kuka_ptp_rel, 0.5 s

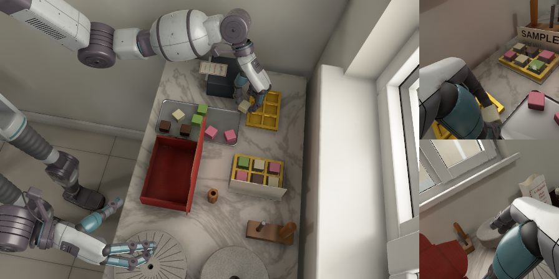R joints -3 15 -12 131 9 -43 68, 544 -71 972, 47 73 -50, 87 -48 11, 119, tips 21 -14 152, 30 130 154, 6 130 155. L joints 26 20 18 91 43 -84 -21, 665 432 867, -5 -24 -97, -98 21 0, 14, tips 21 -33 153, 23 -81 155, 9 -54 81. Torso joints 554. Base. Camera 749 -189 1792, -14 44 -89, 92 38 5

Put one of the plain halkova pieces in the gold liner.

L: PTP_REL {A1 6.39, A2 -2.29, A3 1.30, A4 -7.37, A5 -14.59, A6 7.26, A7 14.31}
L: GRIP(0.3)
L: SET_middle({middle_x 0.0, middle_y -0.9, middle_z -0.3})
